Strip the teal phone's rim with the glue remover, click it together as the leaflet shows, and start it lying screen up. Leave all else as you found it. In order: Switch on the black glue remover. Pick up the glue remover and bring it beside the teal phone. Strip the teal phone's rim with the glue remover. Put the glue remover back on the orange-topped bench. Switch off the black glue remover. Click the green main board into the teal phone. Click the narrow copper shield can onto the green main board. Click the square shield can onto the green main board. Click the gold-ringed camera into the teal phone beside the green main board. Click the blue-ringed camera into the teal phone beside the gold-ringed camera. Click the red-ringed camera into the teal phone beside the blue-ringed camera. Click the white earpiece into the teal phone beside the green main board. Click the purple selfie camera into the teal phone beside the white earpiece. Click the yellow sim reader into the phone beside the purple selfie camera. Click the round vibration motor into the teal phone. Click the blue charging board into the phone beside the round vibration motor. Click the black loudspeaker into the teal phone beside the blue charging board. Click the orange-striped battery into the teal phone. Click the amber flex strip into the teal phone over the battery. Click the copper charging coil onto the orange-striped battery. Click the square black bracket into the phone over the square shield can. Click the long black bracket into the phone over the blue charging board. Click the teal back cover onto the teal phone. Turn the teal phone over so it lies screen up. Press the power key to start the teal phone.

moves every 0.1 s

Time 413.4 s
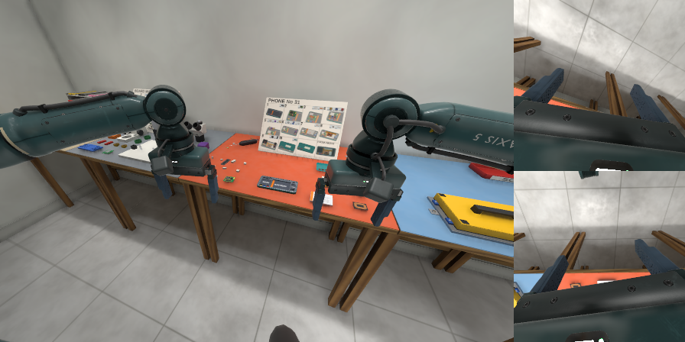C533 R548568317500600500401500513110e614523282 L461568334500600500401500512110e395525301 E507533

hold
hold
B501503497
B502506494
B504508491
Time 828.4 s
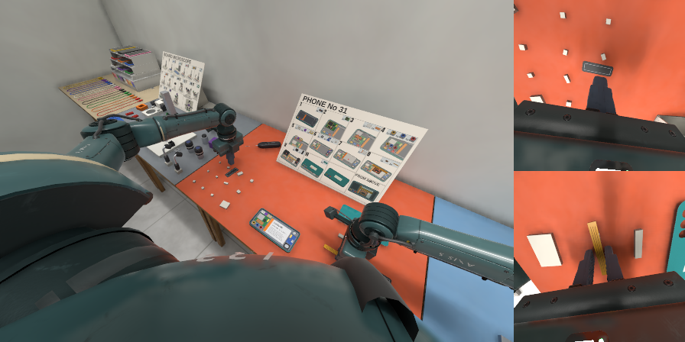C547 R561636297500600501559499581019e615559250 L471624384500600500570500572000e417558333 E528547

hold
R500500500500500500497
hold
R500500500500500500496
hold
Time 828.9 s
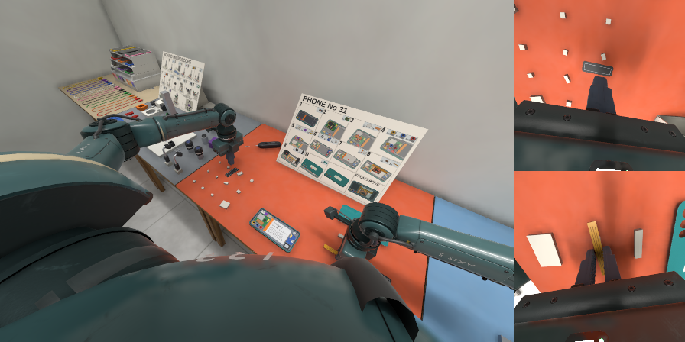C547 R561636297500600501559499581014e615559250 L471624384500600500570500572000e417558333 E528547

R500500500500500500497
hold
R500500500500500500497
hold
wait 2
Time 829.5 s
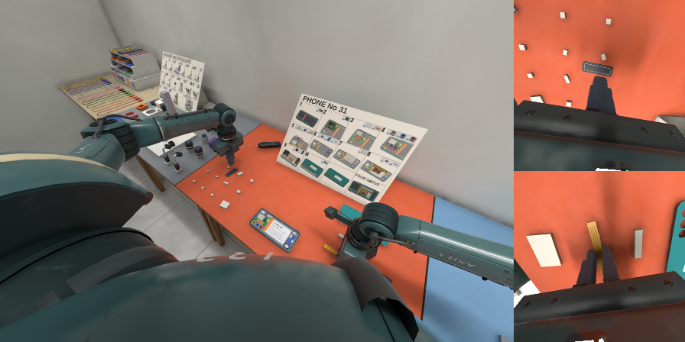C547 R561636297500600501559499581011e615559250 L471624384500600500570500572000e417558333 E528547

R498492501
R494484503
R483480509
R472483514
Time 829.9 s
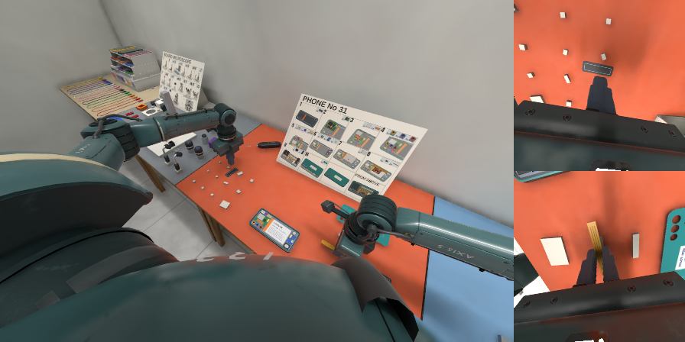C547 R556630300500600501559499581011e614557253 L471624384500600500570500572000e417559333 E528547

R462489520500501500500
R457494522
R454498523500501500500
R454500522500501500500
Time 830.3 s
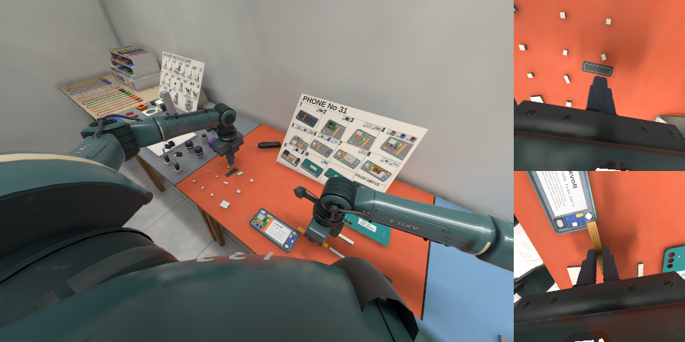C547 R538627309500600501560499580011e602559266 L471624384500600500570500572000e417558333 E528547

R455502522500501500500
R458503522500501500500
R463506519
R470510514
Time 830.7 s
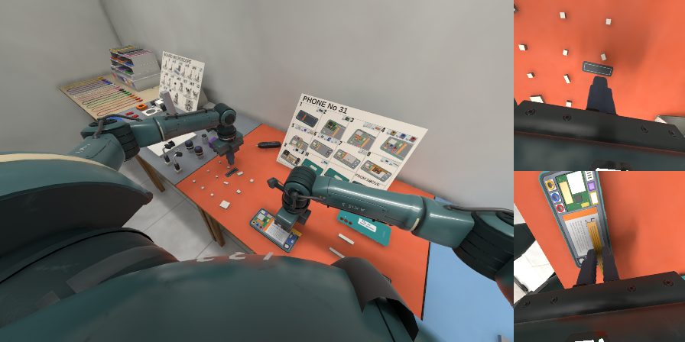C547 R522629317500600500561500579011e586561277 L471624384500600500570500572000e417558333 E528547

R481513509500501500500
R491513505
R497508502
hold
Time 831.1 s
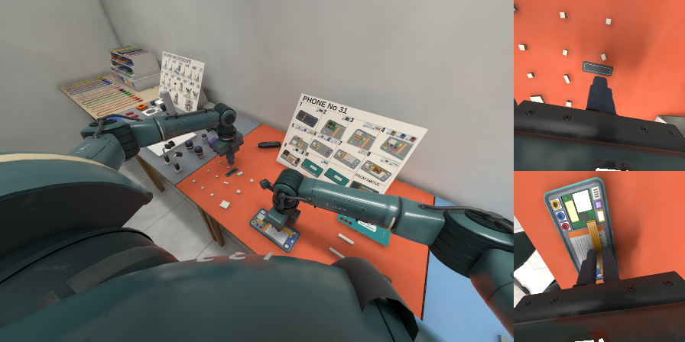C547 R518633319500600500562500579011e579564279 L471624384500600500570500572000e417558333 E528547

R500500500
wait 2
R500502500
R500503499501500501500
R500504499
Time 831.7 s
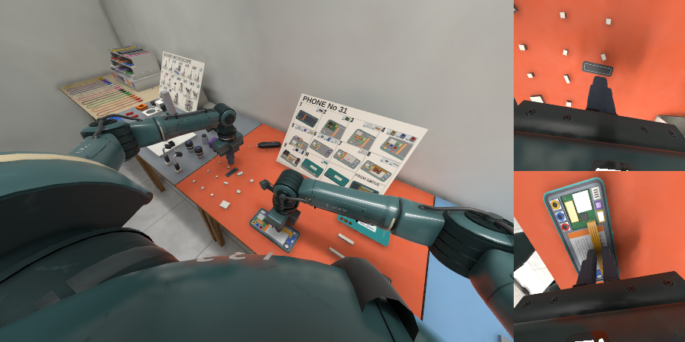C547 R518634319500600500562500579011e580565279 L471624384500600500570500572000e417559333 E528547

R500504500
R500504500
R500503500
hold
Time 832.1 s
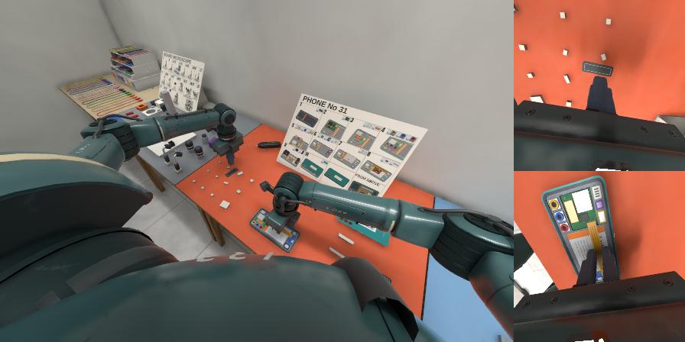C547 R518636319499600501562500579011e580565278 L471624384500600500570500572000e417558333 E528547

hold
R500500500500500500506
hold
hold
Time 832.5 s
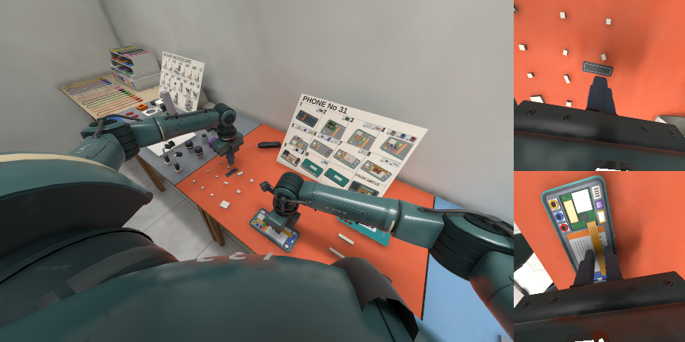C547 R518636319499600501562500579017e580565278 L471624384500600500570500572000e417559333 E528547

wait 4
R500497500
R500494500
hold
hold
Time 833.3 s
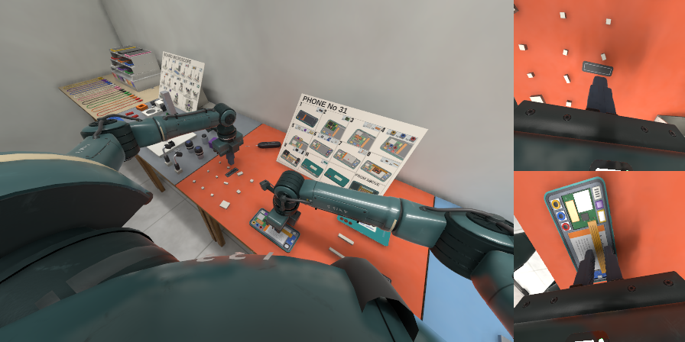C547 R518634319499600501562500579017e580565279 L471624384500600500570500572000e417558333 E528547

hold
R500500500500500500483
hold
hold
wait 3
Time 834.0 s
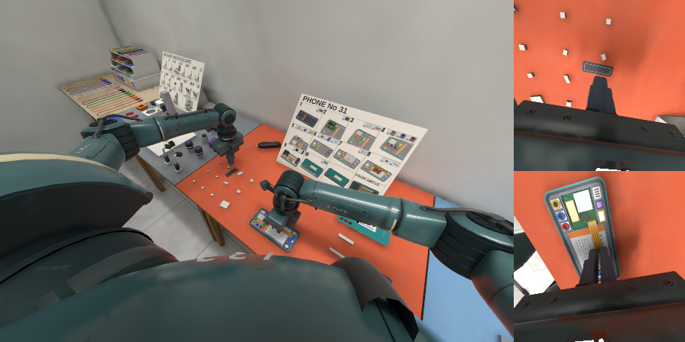C547 R518634319499600501562500579001e580565279 L471624384500600500570500572000e417558333 E528547

hold
hold
R501501501
R501503503
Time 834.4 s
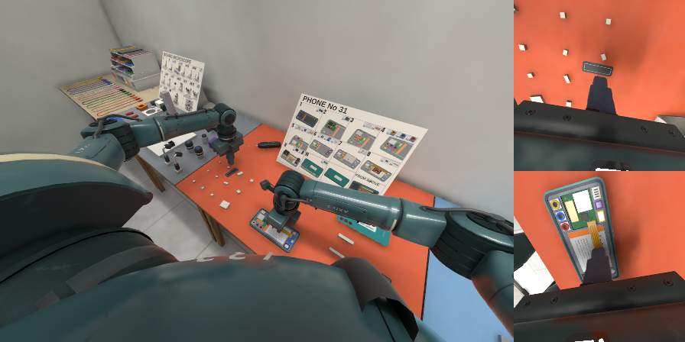C547 R518634319499600501562500579000e580565279 L471624384500600500570500572000e417558333 E528547

R500505503
R499506501
R500505500
R500506500
